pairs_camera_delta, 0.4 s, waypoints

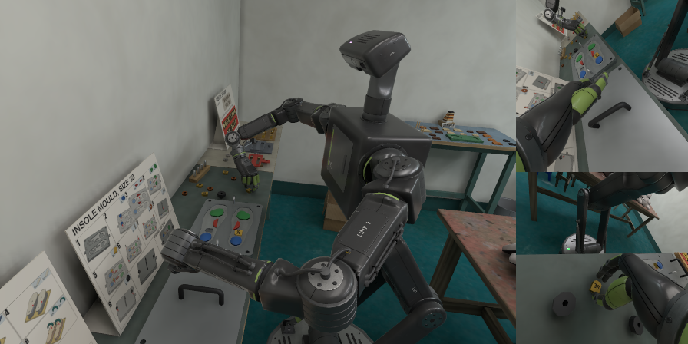R -37 67 1404, -5 90 44, 66 36 -66, 29, tips 15 24 125, 23 69 125, 6 68 126, -10 40 66, -21 39 59. L -134 283 815, -6 90 44, -12 43 -89, 0, tips 65 -95 79, 23 -80 105, 5 -84 111, -13 -78 106, -31 -68 91. Base. Camera 699, 5 -90 -44

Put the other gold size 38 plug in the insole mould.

R: position x=-1 y=+9 z=+4 grip=-13 thumb thumb_x=+0 thumb_y=+6 thumb_z=+0 index index_x=+0 index_y=-6 index_z=+0 middle middle_x=+0 middle_y=-8 middle_z=+0 ring ring_x=+0 ring_y=+0 ring_z=+0 little little_x=+0 little_y=+0 little_z=+0 | L: position x=+0 y=+0 z=+0 thumb thumb_x=+1 thumb_y=-1 thumb_z=+0 index index_x=+0 index_y=+1 index_z=+0 middle middle_x=+0 middle_y=-1 middle_z=-1 ring ring_x=+0 ring_y=+0 ring_z=+0 little little_x=+0 little_y=+0 little_z=+0 | base forward=+0 left=+0 turn_left=+0.0
